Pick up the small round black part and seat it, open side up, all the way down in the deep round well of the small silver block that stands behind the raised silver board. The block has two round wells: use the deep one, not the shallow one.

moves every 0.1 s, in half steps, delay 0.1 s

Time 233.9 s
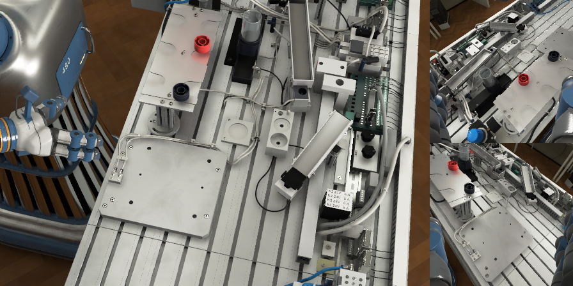C558 R446723402578541547557484419115t500428616i515570617m485570617e380636412 L489707536558548435421513439114t500572616i515429617m485429617e401628571

hold
R505502507499502503500t500505500i500494500m500494500
R512508515500504504500t500511500i500488500m500488500
R523514525498506507500t500511500
R530518533497508510500t500510499i500490499m500490499
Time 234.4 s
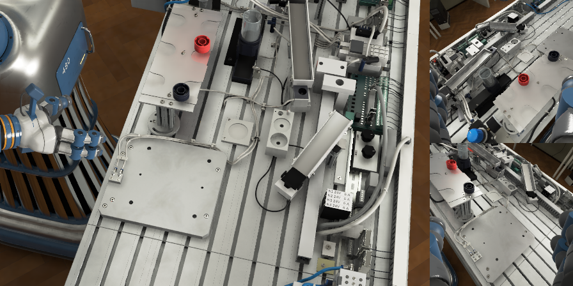C558 R449724405578544544555485418102t500437617i515561618m485561618e380635413 L489707536558548435421513439114t500572616i515429617m485429617e401628571

R540522542496512512500t500510499i500490499m500490499
R548528550495514515500t500511500i500489500m500489500
R550532556495516515500t500511500i500488500m500488500
R551532559496516517500t500512500i500488500m500488500
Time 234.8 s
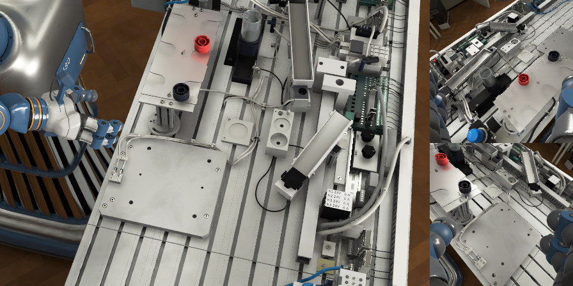C558 R459730415577553535548488413080t500448616i515550617m485550617e383634414 L489707536558548435422513439114t500572616i515429617m485429617e401628571

R552532561494516517500t500511500i500488500m500488500
R552534561494518517500t500511500i500490500m500490500
R550534562496516517500t500505500i500496500m500496500
R548532561496516517500t500502500i500498500m500498500e567506512
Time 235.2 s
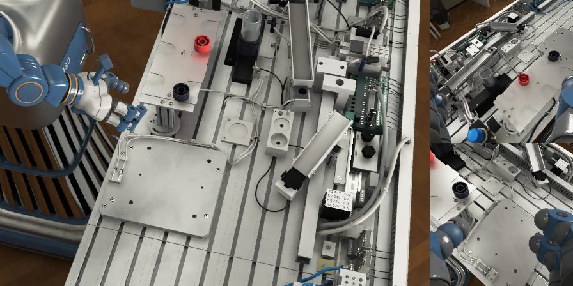C558 R470738429573564524539490408057t500459616i515539618m485539618e392636413 L489707536558548435422513439114t500572616i515429617m485429617e401628571

R543530554496514517500t500502500i500498500m500498500e574502529
R535524544496512512500t500508498i500493499m500493499
R528520538497510510500t500502500i500498500m500498500
R527520535497510510500t500507498i500494499m500494499e559498550
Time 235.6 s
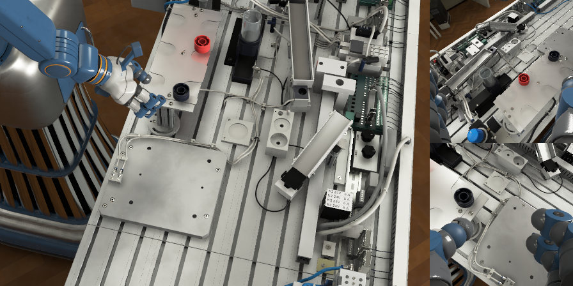C558 R478744439568572516531491405050t500463615i515536617m485536617e406637419 L489707536558548435422513439114t500572616i515429617m485429617e401628571

R527524535498510512500t500499500i500501500m500501500e568494579
R527526536496510510500e568494596
R527524536496510510500t500497501e562500602
R528530538496512510500e559508610
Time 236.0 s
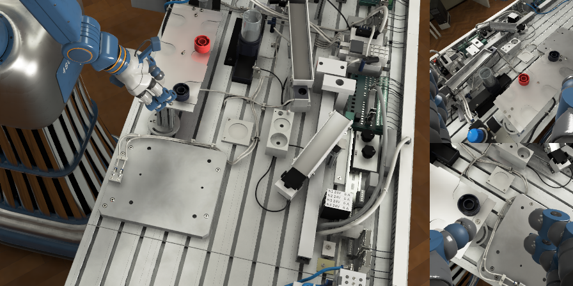C558 R484750447562578509525491404050t500463615i515536617m485536617e420636438 L489707536558548435422513439114t500572616i515429617m485429617e401628571

R531538541496514512500e561520620
R532544543496512512500e555530616
R529542540496512512500e545534598
R521538532497510510500e534532575
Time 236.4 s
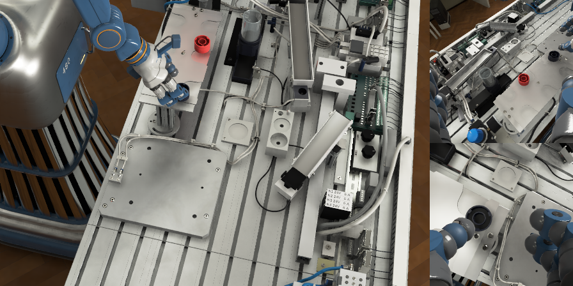C558 R490759456555583501517491402052t500462616i515536617m485536617e431642462 L489707536558548435422513439114t500572616i515429617m485429617e401628571

R516532524e528530554
R511528517e522526539
R510520513e516522528
R504514509
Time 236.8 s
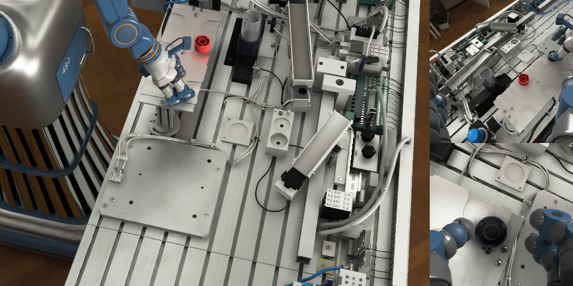C558 R494765460554584500515490402052t500462616i515536617m485536617e436648471 L489707536558548435421513439114t500572616i515429617m485429617e401628571

R500506504
hold
hold
R501500502t500501500i500499500m500499500
R500504504t500506498i500496499m500496499
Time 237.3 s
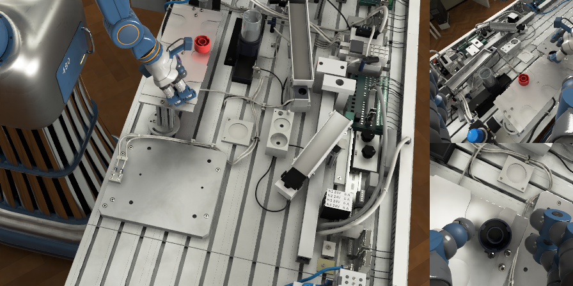C558 R494766461554584500515490402052t500462616i515536617m485536617e436649472 L489707536558548435421513439114t500572616i515429617m485429617e401628571

R498508505t500502500i500499500m500499500e503508518
R498510505t500506498i500495499m500495499e504510522
R500510504t500499501i500500501m500500501e506510519
R501508502t500503500i500498500m500498500e507510517
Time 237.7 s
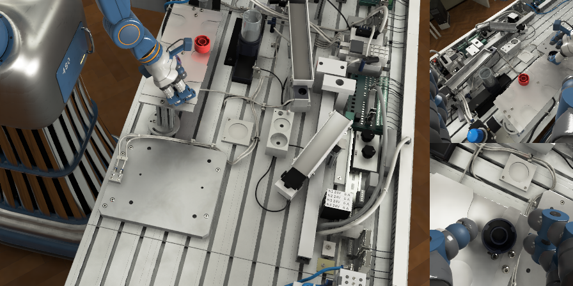C558 R493768462554584500515491402044t500466615i515533617m485533617e437651476 L489707536558548435421513439114t500572616i515429617m485429617e401628571

R500510500t500498501i500501501m500501501e506510515
R498510501e505512513
R498508501e503510512
Re500504506
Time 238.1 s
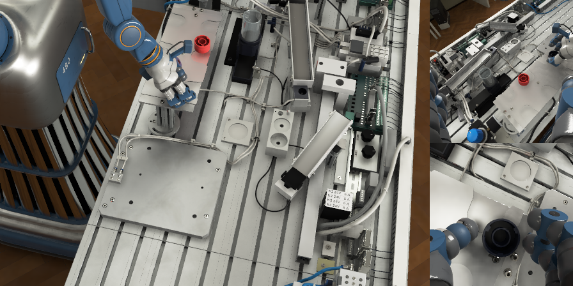C558 R493770462554584500515491402046t500465616i515534618m485534618e438653479 L489707536558548435421513439114t500572616i515429617m485429617e401628571

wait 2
R500500500t500501500i500498500m500498500
Rt500504499i500496499m500496499
R499502498t500505500i500495500m500495500
Rt500510500i500490500m500490500
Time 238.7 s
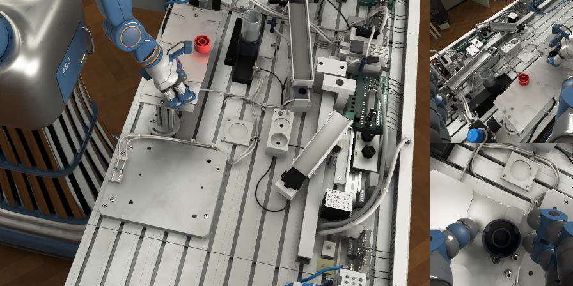C558 R493770462554584500515490402044t500466616i515532617m485532617e439653479 L489707536558548435421513439114t500572616i515429617m485429617e401628571

Rt500501500i500499500m500499500
Rt500504499i500496499m500496499
Rt500505498i500496498m500495498
hold
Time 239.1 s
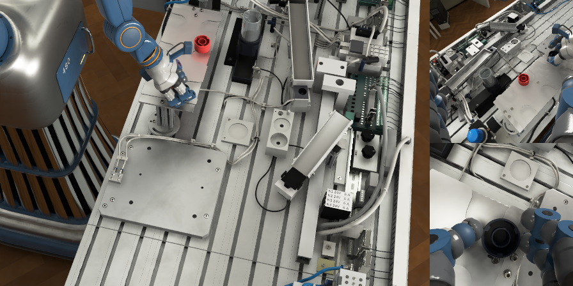C558 R493770462554584500515490402035t500470616i515528617m485529617e439653479 L489707536558548435421513439114t500572616i515429617m485429617e401628571

R500492500i500496499e495496509
R502482499m501494498e490488506
R512472497t500504499i500498500e486482497
R528464489e486482486
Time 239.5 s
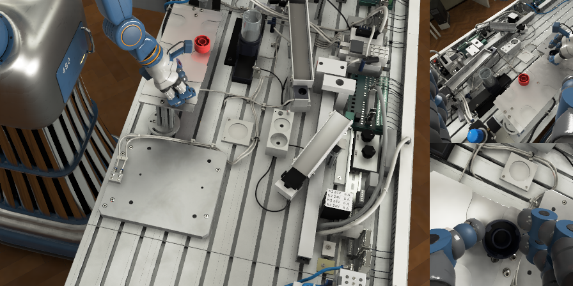C558 R494768462554584500515490402031t500472615i515524616m484528617e437651480 L489707536558548435421513439114t500572616i515429617m485429617e401628571

R548470481498502501500m502493498e499488470
R570484475500504500500t500504499i500499500e519502450
R584500469500506500500e535520437
R593514463500506500500e543536429
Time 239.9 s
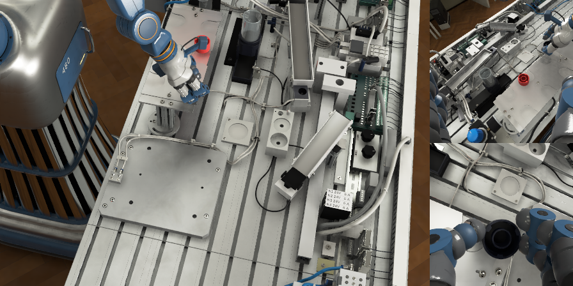C558 R506763458554584499513490401030t500473615i515523616m484528617e440652470 L489707536558548435421513439114t500572616i515429617m485429617e401628571

R594526465500504500500
R590538467500504500500
R581544470500506500500
R569546473
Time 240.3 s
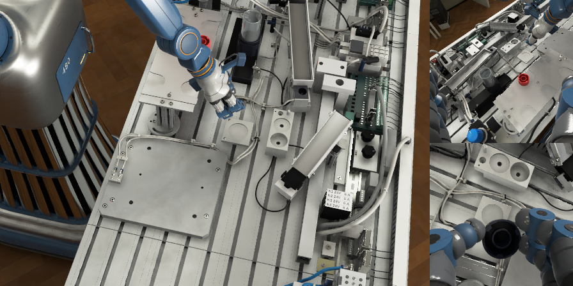C558 R527770450553585496509490401030t500473615i515522616m484528617e451665455 L489707536558548435422513439114t500572616i515429617m485429617e401628571

R558542479501504497500
R547536483
R537528490
R527522492500502500500
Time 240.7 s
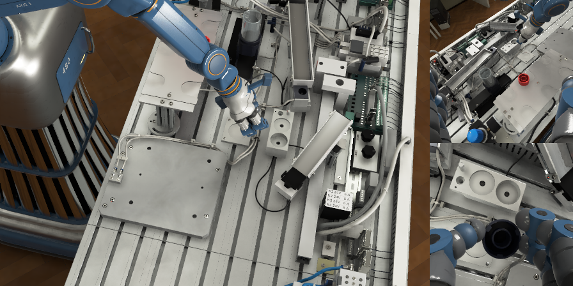C558 R539778446553584495506490401030t500473615i515522616m484528617e456678446 L489707536558548435421513439114t500572616i515429617m485429617e401628571

R516514496
R506506500
hold
Rt500505498i500499500m503493498
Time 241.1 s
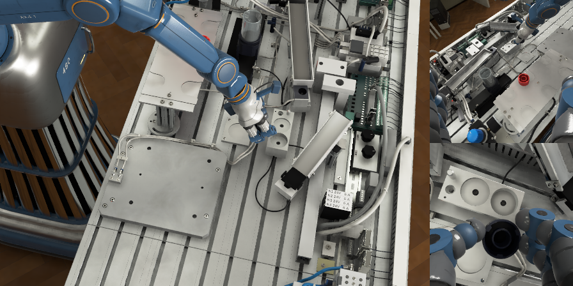C558 R542781445553584494505490401030t500473615i515522616m484528617e457681445 L489707536558548435421513439114t500572616i515429617m485429617e401628571

hold
R508500499
R523504497
R535510495
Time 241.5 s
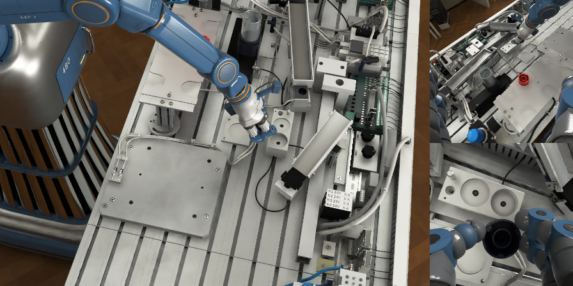C558 R543781445553584494505490401029t500473615i515522616m484528618e458684443 L489707536558548435421513439114t500572616i515429617m485429617e401628571

R542514492
R538516492
R528516493
R518514497
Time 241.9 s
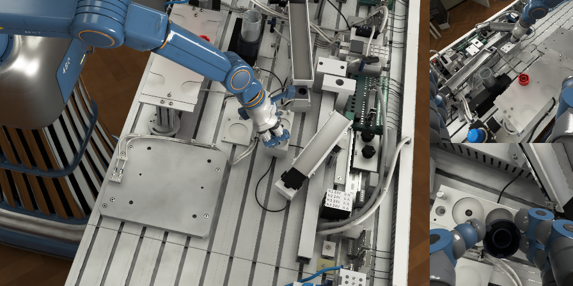C558 R552784443553585494505490401029t500473615i515521616m485529618e459696440 L489707536558548435421513439114t500572616i515429617m485429617e401628571

R511512500
R504510499
hold
hold
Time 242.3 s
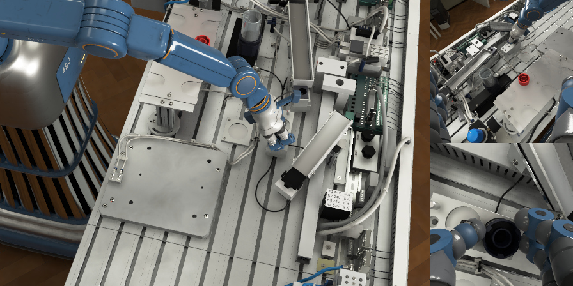C558 R554787443553585494505490401029t500473615i515521616m485529618e460699440 L489707536558548435421513439114t500572616i515429617m485429617e401628571

hold
R501498502
hold
hold
R500502500
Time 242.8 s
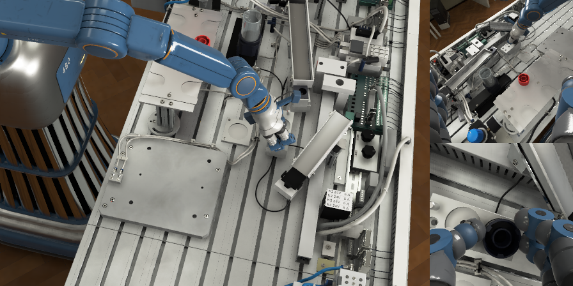C558 R554787443553584494505490401029t500473615i515521616m485529618e460699440 L489707536558548435421513439114t500572616i515429617m485429617e401628571

R500506500
R500508500
R499508503
R498508501e502502510
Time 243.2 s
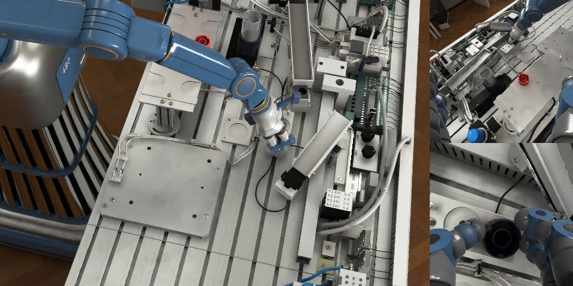C558 R554788443553584494505490401029t500473615i515521616m485529618e460701440 L489707536558548435421513439114t500572616i515429617m485429617e401628571

R498508501e502502510
R500506500e501506504
R500508500e501508502
R500510500e500510500
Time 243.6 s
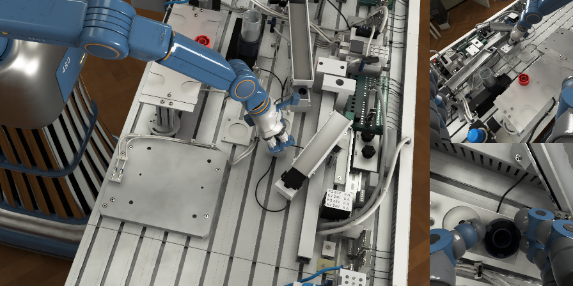C558 R554790443553584494505490401029t500473615i515521616m485528617e460702442 L489707536558548435421513439114t500572616i515429617m485429617e401628571

R500510500
R500500500
hold
hold
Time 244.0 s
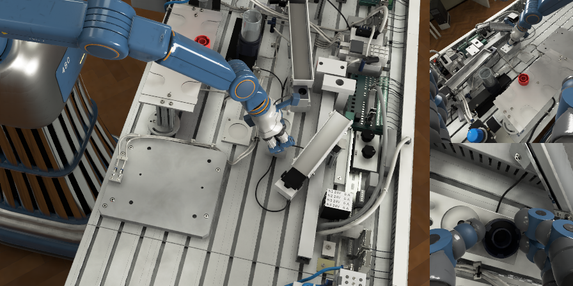C558 R554790443553584494505490401030t500473615i515521616m485529618e460701442 L489707536558548435421513439114t500572616i515429617m485429617e402627571

hold
hold
Rm500491498
R500502500t500504499m500492498
